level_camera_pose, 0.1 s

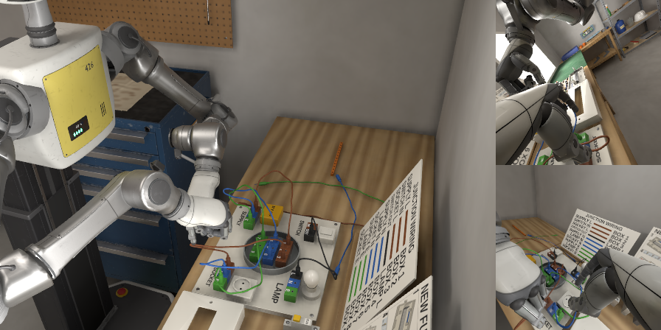R -100 746 849, -1 93 36, 100 0 4, 14, tips 15 30 134, 16 72 136, 7 47 80, -11 44 71. L -150 822 939, -3 98 -17, 13 17 98, 47, tips 12 -7 134, 16 -94 135, 7 -47 80, -11 -43 72. Base. Camera 966, -2 56 83, 100 3 0
R475686462499593536600500504014t500500500i500500500m500500500r500500500 L463705485497598483513517598047t500500500i500500500m500500500r500500500 B500500500

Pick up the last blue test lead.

Ri500499500 L463704485497598483512517598046t500499498i500501498
